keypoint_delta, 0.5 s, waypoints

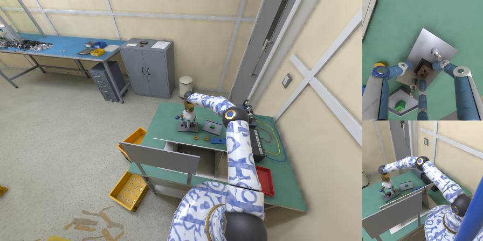R 52 723 598, 0 100 0, 6 0 100, 48, tips 0 -33 146, 27 16 146, -27 15 146. Base. Head 11 49. Camera 767, 0 75 66, 100 0 0

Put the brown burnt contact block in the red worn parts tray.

R500500500501499522499499478t500514501i490494501m511494501 B500500500
